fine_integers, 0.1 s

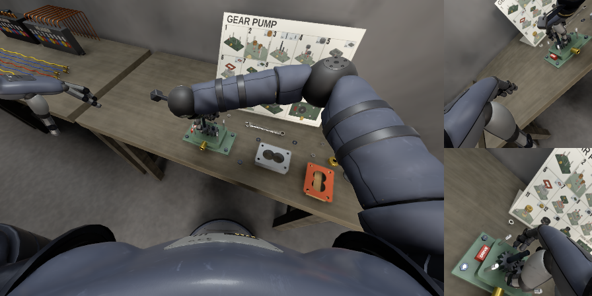R 508 77 953, 1 0 -100, 93 -36 1, 51, tips 15 14 125, 24 80 126, 6 80 125, -10 40 66, -21 39 60. L 400 400 1093, 0 0 -100, -87 50 0, 96, tips 15 12 123, 21 -106 124, 4 -106 125, -13 -107 122, -28 -104 102. Base. Head 1 58. Camera 119 2 1404, 52 1 -85, 2 -100 0
50770,7670,95270,25787,17789,139,5115,1472,1370,12467,2402,8010,12555,633,7960,12538,-990,3989,6570,-2128,3889,5953,40033,39951,109273,15758,-27175,54,9600,1509,1201,12308,2107,-10566,12423,402,-10620,12530,-1251,-10690,12154,-2811,-10437,10222,0,0,0,225,10188

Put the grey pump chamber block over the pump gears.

50074,5821,97293,25750,17837,148,9039,1471,-879,12370,2352,10060,12558,633,10216,12541,-994,3995,6596,-2098,3890,5955,40025,39926,109289,15760,-27178,50,9600,1509,1201,12308,2107,-10565,12424,401,-10619,12530,-1251,-10691,12154,-2811,-10437,10222,12,0,-4,225,10188
